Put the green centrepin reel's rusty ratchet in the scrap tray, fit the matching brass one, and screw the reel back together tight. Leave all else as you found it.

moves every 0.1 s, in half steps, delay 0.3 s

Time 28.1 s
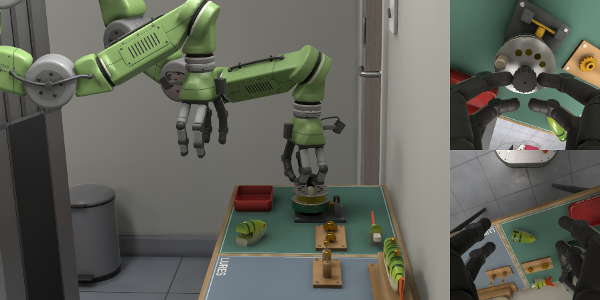C515 R487593610500600500540500592085t518449647i518551647m482551647r482449647e414557603 L538623628493600498531500405026t518521630i518479630m482488631r482511631e476570668

L508498487500392500500m500511492
L512496488500376500500t500488494i500518491m500511494
L513496492500372500500
L515498494500372500500t500488494
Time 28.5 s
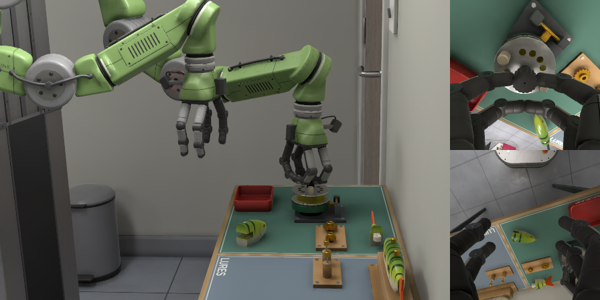C515 R487593610500600500540500592085t518449647i518551647m482551647r482449647e414557603 L539623627494600496559500419020t518517630i518481630m482494627r482506627e476569668

L516498499500372498500
L516496503500372498500
L515498507500372500500
L513498510500372500500
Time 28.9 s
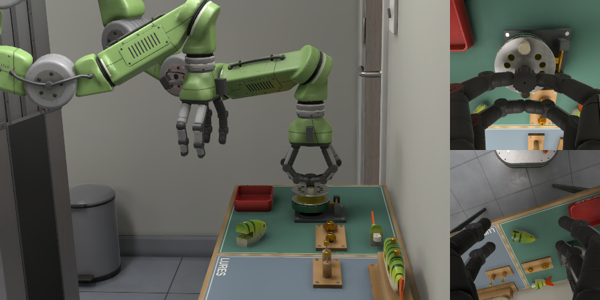C515 R487593610500600500540500592085t518449647i518551647m482551647r482449647e414557603 L543623625499600493600500495020t518517630i518481630m482494627r482506627e476567668

L510496514500372500500
L508496515500372500500
L503498517500372500500e502492500
L499498518500372500500e500496500
